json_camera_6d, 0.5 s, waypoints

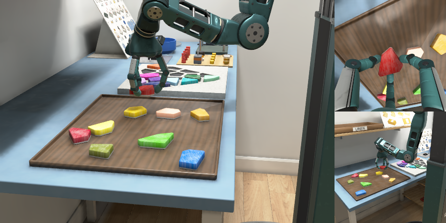R -63 -65 1183, 1 95 31, 50 26 -82, 49, tips 0 -33 153, 29 16 152, -29 17 152. Base. Camera 395, 0 -95 -32
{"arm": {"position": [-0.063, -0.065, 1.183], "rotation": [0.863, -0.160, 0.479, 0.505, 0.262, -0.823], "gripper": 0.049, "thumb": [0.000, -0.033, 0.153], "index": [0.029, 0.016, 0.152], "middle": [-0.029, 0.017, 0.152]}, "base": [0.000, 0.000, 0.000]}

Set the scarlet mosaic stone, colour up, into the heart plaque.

{"arm": {"position": [-0.064, -0.113, 1.282], "rotation": [0.903, 0.358, -0.236, -0.338, 0.256, -0.906], "gripper": 0.035, "thumb": [0.000, -0.027, 0.151], "index": [0.024, 0.014, 0.151], "middle": [-0.022, 0.013, 0.151]}, "base": [0.000, 0.000, 0.000]}
